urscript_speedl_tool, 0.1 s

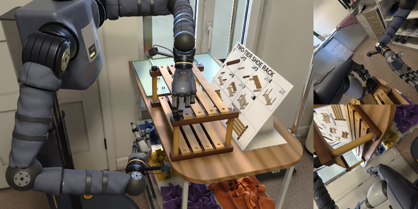R -64 677 882, -20 -56 80, 32 74 60, 96, tips 15 -12 123, 21 106 124, 4 106 125, -13 107 122, -28 104 102. L 66 588 873, 0 100 1, 6 -1 100, 17, tips 15 -31 124, 24 -62 125, 6 -63 125, -10 -40 66, -21 -39 59. Base. Camera 806, 0 55 84, 100 1 0

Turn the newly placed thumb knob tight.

speedl(in_tool([0.000, 0.000, 0.000, 0.00, 0.00, 0.00]), a=5) # right
rq_move(0) # right
set_thumb([0.000, 0.000, 0.000]) # right
set_index([0.000, 0.000, 0.000]) # right
set_middle([0.000, 0.000, 0.000]) # right
set_ring([0.000, 0.000, 0.000]) # right
set_little([0.000, 0.000, 0.000]) # right
speedl(in_tool([-0.002, 0.000, 0.006, 0.01, -0.01, -1.42]), a=5) # left
rq_move(210) # left
set_thumb([0.000, 0.000, 0.000]) # left
set_index([0.000, 0.000, 0.000]) # left
set_middle([0.000, 0.000, 0.000]) # left
set_ring([0.000, 0.000, 0.000]) # left
set_little([0.000, 0.000, 0.000]) # left
set_base([0.000, 0.000, 0.00])
